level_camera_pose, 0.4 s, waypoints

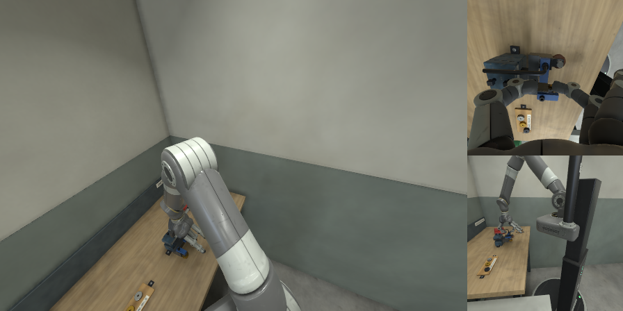R -256 818 434, 0 100 0, 95 0 -32, 25, tips 0 -25 158, 30 124 157, 0 23 161, -30 124 157. Base. Camera 937, 0 56 83, 100 0 0
R436705359500600500595500468025t500500500i500500500m500500500r500500500 B500500500

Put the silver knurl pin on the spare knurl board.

R438702360500600500599500510025m500501500
